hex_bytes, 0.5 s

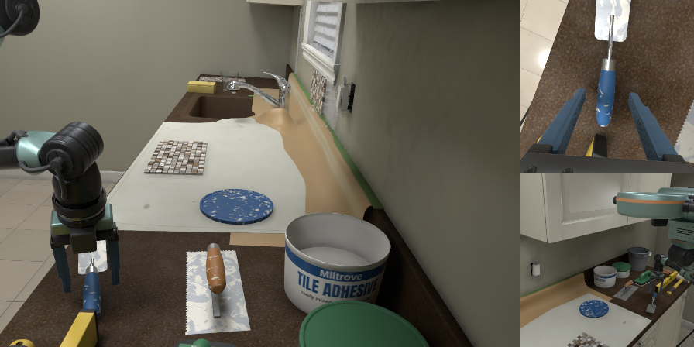R -248 422 560, -7 98 20, 94 -1 34, 60. Camera 467, 2 37 93, 100 -6 0

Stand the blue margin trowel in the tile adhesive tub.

7FF7F69368008008003E7
